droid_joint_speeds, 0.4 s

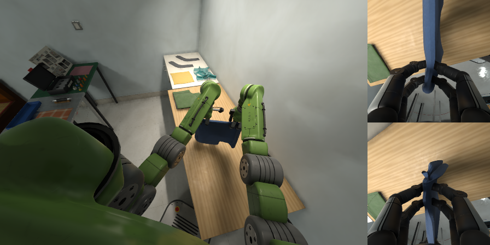R joints -17 27 53 30 133 129 -46, 635 -29 1102, 11 3 -99, -95 -29 -12, 3, tips 19 -10 145, 18 9 145, -18 9 145, -18 -9 145. L joints -8 2 76 37 48 -136 75, 582 141 1103, 13 4 -99, -95 -29 -14, 3, tips 18 11 145, 18 -8 144, -18 -11 144, -18 10 144. Torso joints 845. Base. Camera 103 35 1685, 55 28 -78, 45 -89 0

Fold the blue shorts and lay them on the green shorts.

[-0.04, 0.40, -0.40, -0.11, 0.31, -0.37, -0.18, 1.00, 0.000, 0.000, 0.000, 0.000, 0.000, 0.000, 0.000, 0.000, 0.000, 0.000, 0.000, 0.000, 0.02, -0.11, 0.07, 0.06, -0.20, 0.09, 0.32, 1.00, 0.001, -0.003, -0.002, 0.000, 0.000, 0.000, 0.000, 0.000, 0.000, 0.000, 0.000, 0.000, 0.000, 0.000, 0.000, 0.000]
